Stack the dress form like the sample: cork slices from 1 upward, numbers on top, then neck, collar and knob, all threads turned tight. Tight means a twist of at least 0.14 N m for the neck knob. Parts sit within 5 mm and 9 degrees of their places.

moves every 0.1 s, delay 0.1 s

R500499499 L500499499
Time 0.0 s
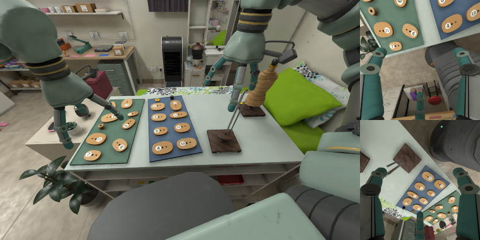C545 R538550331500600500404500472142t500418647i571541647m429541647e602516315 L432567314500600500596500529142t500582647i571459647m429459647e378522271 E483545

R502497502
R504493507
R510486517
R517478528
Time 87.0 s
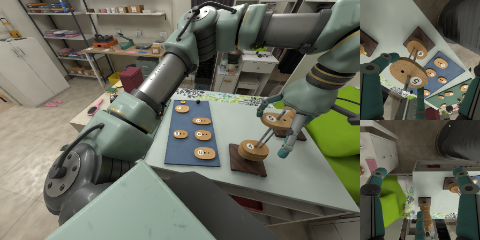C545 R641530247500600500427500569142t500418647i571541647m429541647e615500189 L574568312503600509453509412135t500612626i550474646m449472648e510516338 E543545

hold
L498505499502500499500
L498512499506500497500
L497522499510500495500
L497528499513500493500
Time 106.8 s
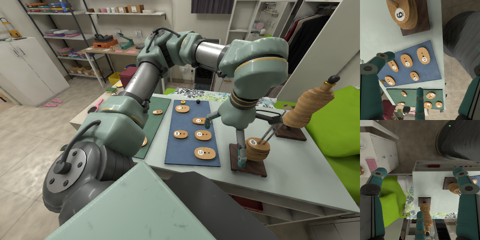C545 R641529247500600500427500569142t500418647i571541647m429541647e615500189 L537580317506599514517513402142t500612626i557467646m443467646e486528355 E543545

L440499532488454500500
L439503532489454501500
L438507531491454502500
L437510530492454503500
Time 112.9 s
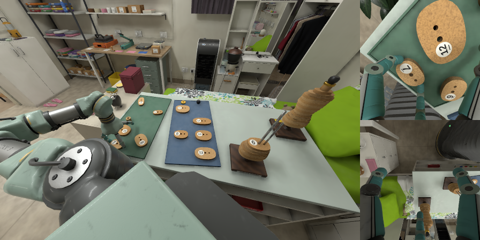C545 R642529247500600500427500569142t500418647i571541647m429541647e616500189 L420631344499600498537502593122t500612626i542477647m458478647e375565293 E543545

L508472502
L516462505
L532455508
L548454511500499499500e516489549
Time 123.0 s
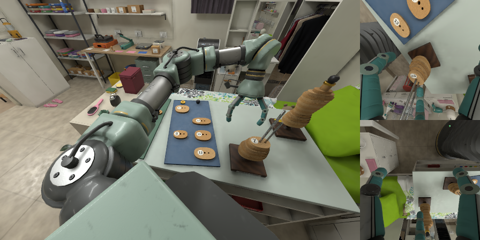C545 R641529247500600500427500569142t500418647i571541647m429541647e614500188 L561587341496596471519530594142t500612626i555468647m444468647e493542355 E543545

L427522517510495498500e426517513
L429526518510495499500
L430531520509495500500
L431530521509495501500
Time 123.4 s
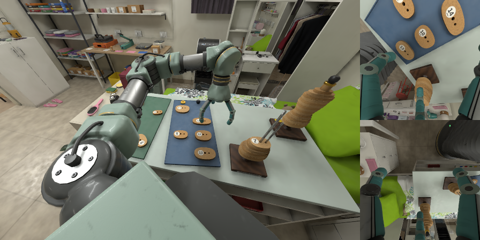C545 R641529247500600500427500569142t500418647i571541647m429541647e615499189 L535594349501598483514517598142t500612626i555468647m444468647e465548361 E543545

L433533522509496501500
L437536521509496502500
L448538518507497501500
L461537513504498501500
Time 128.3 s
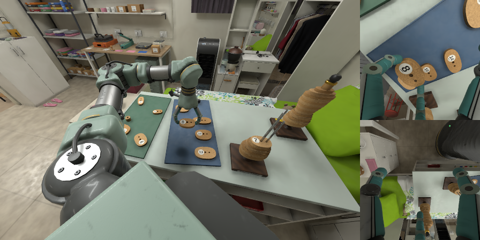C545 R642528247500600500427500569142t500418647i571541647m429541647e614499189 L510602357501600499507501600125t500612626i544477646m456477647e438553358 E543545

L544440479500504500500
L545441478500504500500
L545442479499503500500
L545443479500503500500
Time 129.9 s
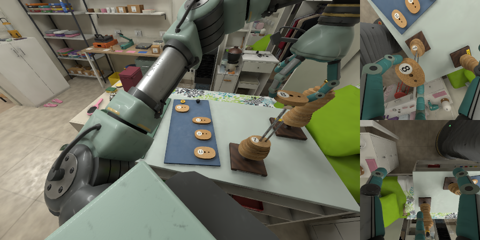C545 R641528247499600500427500569142t500418647i571541647m429541647e613499189 L578547325499600498522502597125t500612626i544477646m456477647e510510335 E543545

hold
hold
hold
hold
hold
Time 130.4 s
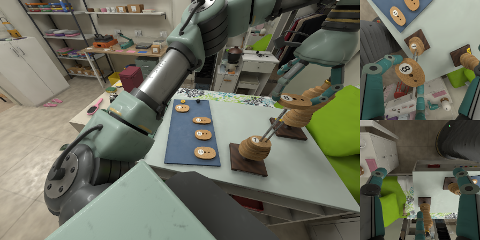C545 R641528247500600500427500569142t500418647i571541647m429541647e614499189 L580548324500600498522502597125t500612626i544477646m456477647e513511334 E543545

L497499500
L496499501
hold
hold
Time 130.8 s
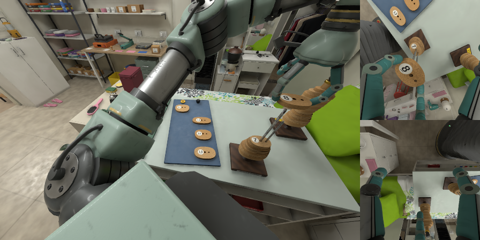C545 R641528247500600500427500569142t500418647i571541647m429541647e614499189 L579548324500600498522502597125t500612626i544477646m456477647e512511334 E543545

hold
L497502498499500500500
L497506497498499500500
L497510498
L497511499
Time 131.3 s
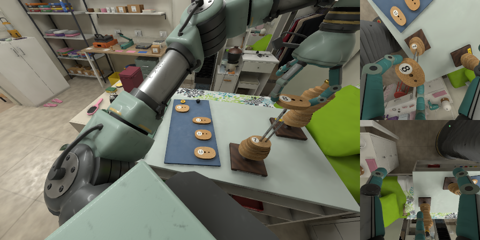C545 R641528247500600500427500569142t500418647i571541647m429541647e614499189 L579549324500600497522503597125t500612626i544477646m456477647e512512335 E543545

L498511500
L498509500
L498507500
L498506500
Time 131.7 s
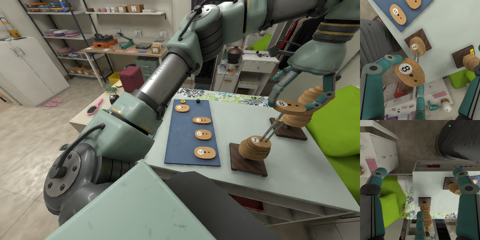C545 R641528247500600500427500569142t500418647i571541647m429541647e614499189 L579554324500600496522504598125t500612626i544477646m456477647e512515337 E543545

hold
hold
hold
L498506499
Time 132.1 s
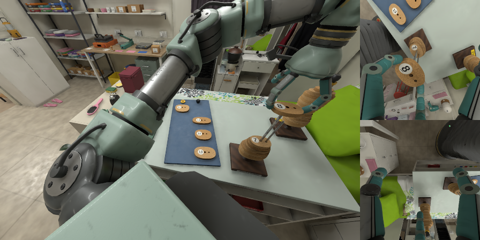C545 R641528247500600500427500569142t500418647i571541647m429541647e614499189 L579556324500600496521504598125t500612626i544477646m456477647e512517338 E543545

L498514499
L498522499
L498523500
L498520500
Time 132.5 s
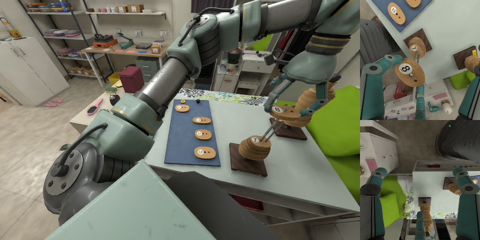C545 R641528247500600500427500569142t500418647i571541647m429541647e614499189 L579560324500600496522504598125t500612626i544477646m456477647e512520339 E543545

L498516500
hold
hold
hold
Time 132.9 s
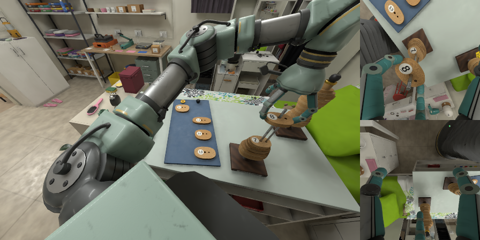C545 R641528247500600500427500569142t500418647i571541647m429541647e614499189 L579566324500600496522504598125t500612626i544477646m456477647e512525341 E543545

hold
L499506500496500501500
L499513501491500502500
L499523502485500503500
L499528503482500503500
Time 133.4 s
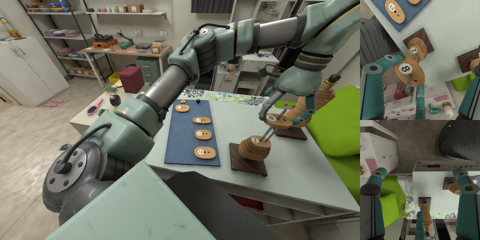C545 R641528247500600500427500569142t500418647i571541647m429541647e614499189 L579569324499600492521508597125t500612626i544477646m456477647e512527342 E543545

L498537502481500504500
L498543501483501503500
L498548500489501502500e505544505
L498547500
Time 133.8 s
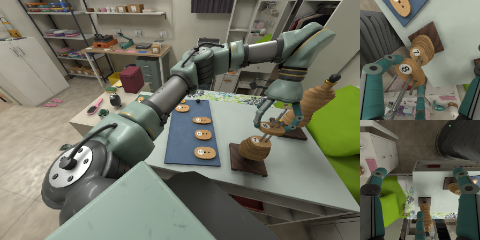C545 R641528247500600500427500569142t500418647i571541647m429541647e614499189 L579581324494595470521530593125t500612626i544476646m456477647e513538345 E543545

L498537499
L498523499
L499511499500500500500i496500500m505500500
Li493501501m508500500
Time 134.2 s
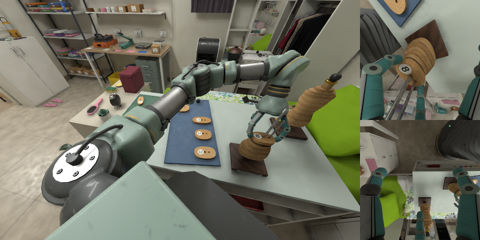C545 R641528247499600500427500569142t500418647i571541647m429541647e613498189 L579594324493594466521534591125t500612626i544476646m456477647e513549346 E543545

Li490501500m512499499
L498498500i486502500m516500499
Li482503499m519500498
Li478504497m522501497
hold
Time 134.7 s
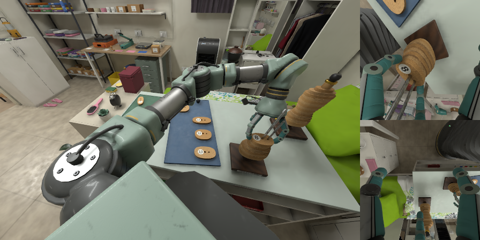C545 R641528247500600500427500569142t500418647i571541647m429541647e613498189 L579595324493594466521535591126t500612626i544476647m456475647e513550346 E543545

Li515491499m484491499
Li520488497m479488497
Li521488497m479488497
Li514492498m486493498
Li501499501m499499501
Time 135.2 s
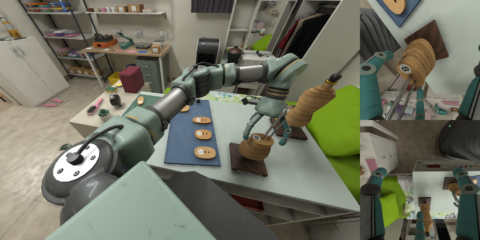C545 R641528247500600500427500569142t500418647i571541647m429541647e614498189 L579595324493594466521535591142t500612626i562465645m437464645e513550346 E543545

Li495502502m505502502
Lm507503502
Li496502501
Li498501500
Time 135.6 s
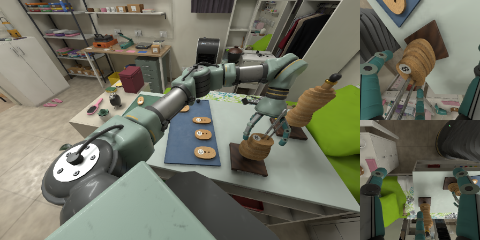C545 R641528247500600500427500569142t500418647i571541647m429541647e614498189 L579595324493594466521535591142t500612626i560466647m440465646e513550346 E543545

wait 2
L499494503
L499488508
L496477518
L489469526
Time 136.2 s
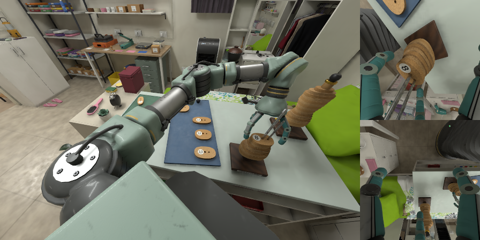C545 R641528247500600500427500569142t500418647i571541647m429541647e614498189 L579594325493594466521535591142t500612626i559467647m441466647e513549346 E543545

L472466533501501499500
L453471533501503498500
L435482529501507496500
L426492524502510494500
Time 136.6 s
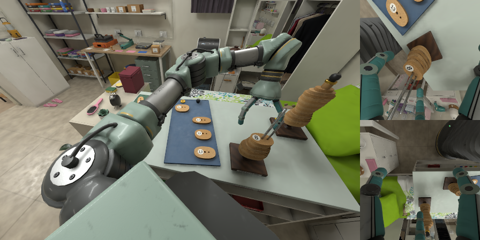C545 R641528247499600500427500569142t500418647i571541647m429541647e613498189 L571583335494594467522534591142t500612626i559467647m441466647e505540350 E543545

L422501517503513493500
L422507513504514493500
L422511509504514494500
L423513508505514495500
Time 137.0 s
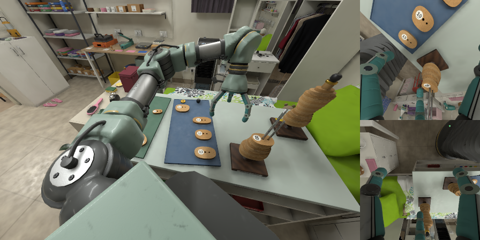C545 R641527247500600500427500569142t500418647i571541647m429541647e614498189 L545583343497596471538528588142t500612626i559467647m441466647e478541359 E543545

L423515506505515496500
L424517506506515496500
L424519505506515496500
L424520504507515497500
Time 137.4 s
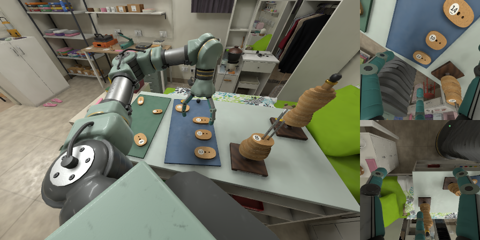C545 R642528247500600500427500569142t500418647i571541647m429541647e614498189 L518588346499597477555519582142t500612626i559467647m441466647e450545360 E543545

L425521502507515498500
L425522501508515498500
L426524500508515498500
L427525499508514499500
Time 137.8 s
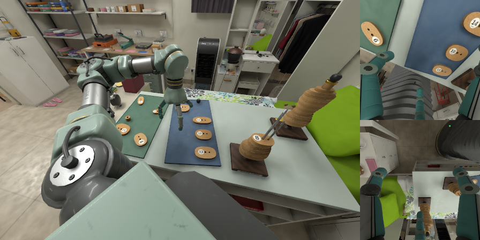C545 R642527247500600500427500569142t500418647i571541647m429541647e614498189 L491596348499599486569510571142t500612626i559467647m441466647e422548352 E543545

L428528499508513500500
L431530498508512501500
L441531498506508501500
L454531498503505501500
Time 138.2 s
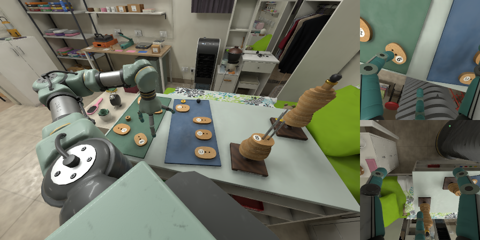C545 R642527247500600500427500569142t500418647i571541647m429541647e615498189 L466607349499600496580503559142t500612626i559467647m441466647e398553335 E543545

L471526499
L485520499
L495511499
hold
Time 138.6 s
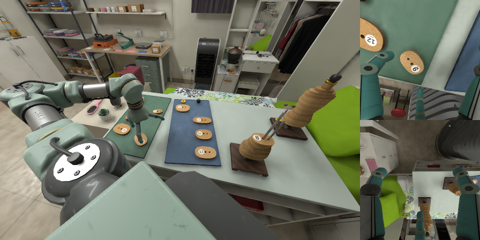C545 R642527247500600500427500569142t500418647i571541647m429541647e615499190 L453617349499600499583502556142t500612626i559467647m441466647e389554324 E543545

hold
hold
hold
hold
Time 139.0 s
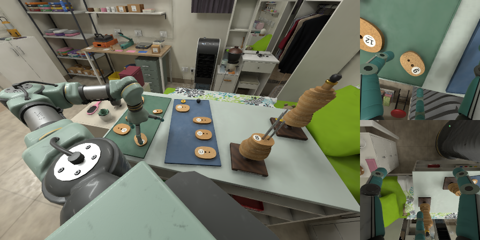C545 R642528247500600500427500569142t500418647i571541647m429541647e615498190 L453618348498600499583502556142t500612626i559467647m441466647e388554323 E543545

L501498499
L502498499
hold
hold
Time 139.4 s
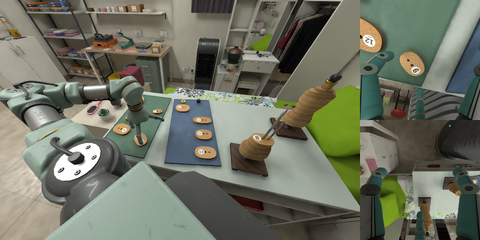C545 R642528247500600500427500569142t500418647i571541647m429541647e615498190 L453618348499600499583502556142t500612626i559467647m441466647e388554324 E543545

hold
L499508499
L499517499
L499524499
L500524500
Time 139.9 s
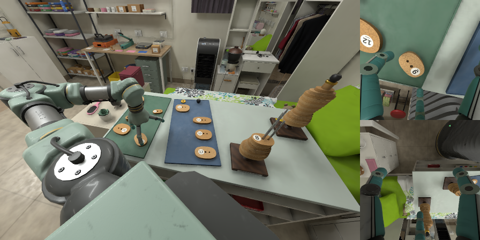C545 R642528247500600500427500569142t500418647i571541647m429541647e615499190 L453621348498600499583502556142t500612626i559467647m441466647e389554324 E543545

L500519499
L500513499
L500506499
hold
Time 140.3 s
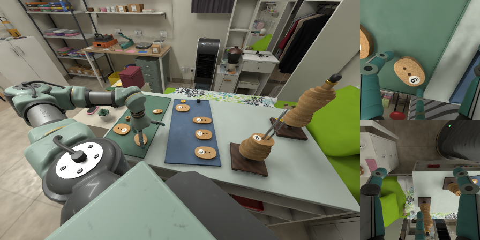C545 R642528247500600500427500569142t500418647i571541647m429541647e615498190 L453628348498600499583502556142t500612626i559467647m441466647e390554325 E543545

hold
hold
Li486507500m513508500
hold
Li487507500m512507500
